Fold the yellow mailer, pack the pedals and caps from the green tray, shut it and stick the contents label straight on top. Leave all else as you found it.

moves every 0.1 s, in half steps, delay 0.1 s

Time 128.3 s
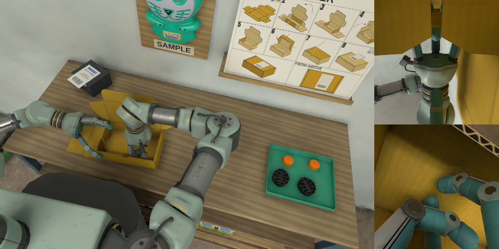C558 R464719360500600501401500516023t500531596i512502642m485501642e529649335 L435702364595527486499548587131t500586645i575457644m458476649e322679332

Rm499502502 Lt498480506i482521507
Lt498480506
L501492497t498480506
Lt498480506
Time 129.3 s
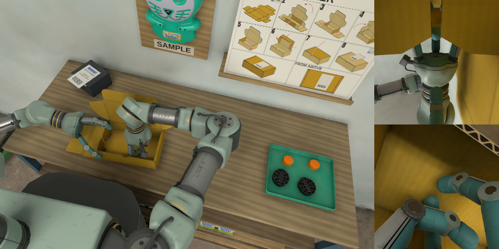C558 R464719360500600501401499516023t500531596i512502642m485501642e529649335 L435701364595527486499549587130t500586645i575457644m459477649e322679332

Lt500500499i500500499m501500500
Lt500501500i501500499m499499500
Lt500502500i502499498m497499500
Lt500503500i503498498m496498500
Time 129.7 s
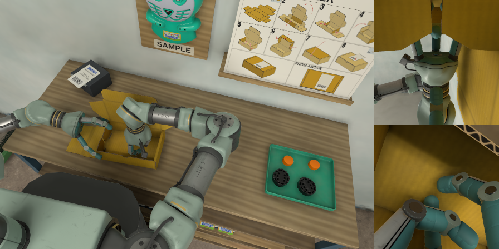C558 R464719360500600501401500516022t500531596i512502642m485501642e529649335 L435701364595527486499548588133t500589644i577456643m459476649e322679332

Lt500505497i508495493m488493498
Lt500511491i515491489m476486497
Lt500513489i516490488m468481494
Lt500507494i510494492m469482490
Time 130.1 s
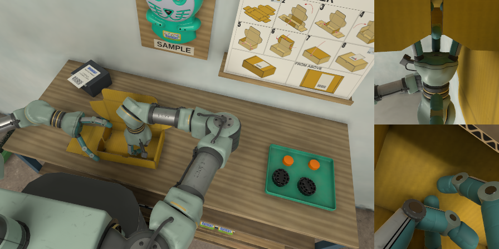C558 R464719360500600501401500516023t500531596i512502642m485501642e529650335 L435701364595528486499548588142t500597638i587450635m443467648e322679332

Lt500498500i501499498m481489491
L502498499t500493504i496502502
Lt500494504i494503503
Li495503504
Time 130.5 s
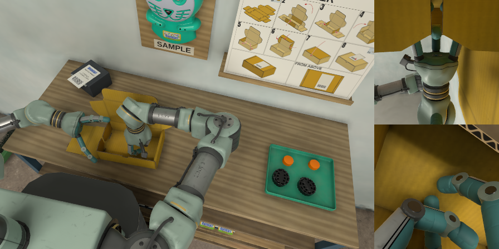C558 R464719360500600501401500516023t500531596i512502642m485501642e529650335 L435701364595528486499548588142t500597637i590448633m419453639e322679332

Li495503504
Li495503505
hold
L472488504502500506500
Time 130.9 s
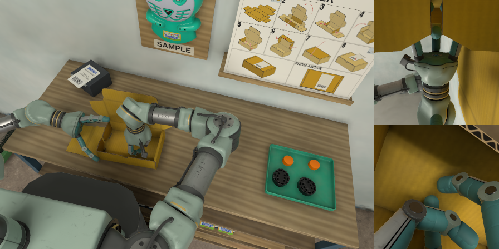C558 R464719360500600501401500516023t500531596i512502642m485501642e529650335 L435701364595528486499548588142t500595638i583452638m418452639e322679332

L430474509503500517500
L404466513495492529500
L409466510482480540500
L429472507471466547500
